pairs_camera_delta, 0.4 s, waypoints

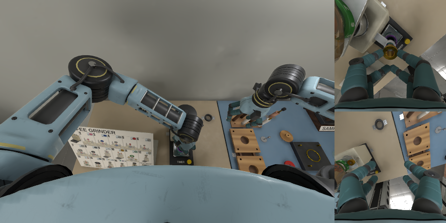R 297 28 509, 0 47 88, 94 30 -16, 59, tips 19 -38 131, 19 37 131, -19 38 131, -19 -38 131. L 73 154 583, 0 46 89, 61 70 -37, 24, tips 18 20 130, 19 -20 131, -19 -7 127, -19 6 126. Base. Head 0 62. Camera 1521, 0 -47 -88

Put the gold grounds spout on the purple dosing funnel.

R: position x=+0 y=+0 z=+0 rotation rx=+0.0 ry=+0.1 rz=+0.0 grip=+1 thumb thumb_x=+0 thumb_y=+0 thumb_z=+0 index index_x=+0 index_y=+0 index_z=+0 middle middle_x=+0 middle_y=+0 middle_z=+0 ring ring_x=+0 ring_y=+0 ring_z=+0 | L: position x=-4 y=+11 z=+19 rotation rx=+1.0 ry=+1.4 rz=+0.9 grip=-14 thumb thumb_x=+0 thumb_y=-12 thumb_z=-4 index index_x=+0 index_y=+19 index_z=-7 middle middle_x=+0 middle_y=+4 middle_z=-2 ring ring_x=+0 ring_y=-4 ring_z=-2 | base forward=+0 left=+1 turn_left=+0.0 | head pan=-0.1 tilt=+0.0
